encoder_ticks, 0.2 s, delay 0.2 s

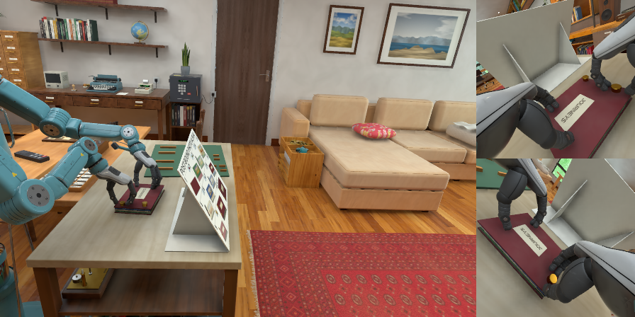R joints 31 16 -57 103 -6 -98 79, 445 -100 842, 0 -1 -100, 90 -43 0, 27, tips 15 26 124, 24 68 125, 6 67 125. L joints 49 2 -36 48 63 -58 -30, 551 -7 842, -21 -27 -94, -66 74 -7, 56, tips 19 -13 124, 21 -83 125, 5 -83 125. Torso joints 359. Base. Camera 293 -1109 1388, 49 79 -36, 86 -51 6
2401,2232,1398,3220,1977,934,2944,27,15,26,124,24,68,125,6,67,125,2607,2074,1637,2599,2762,1391,1708,56,19,-13,124,21,-83,125,5,-83,125,359,0,0,2048

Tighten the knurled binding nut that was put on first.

2483,2444,1328,3273,2298,1331,2507,26,16,25,124,24,68,125,6,67,125,2606,2072,1638,2583,2764,1395,1696,59,15,-10,124,21,-84,125,4,-83,125,359,0,0,2048
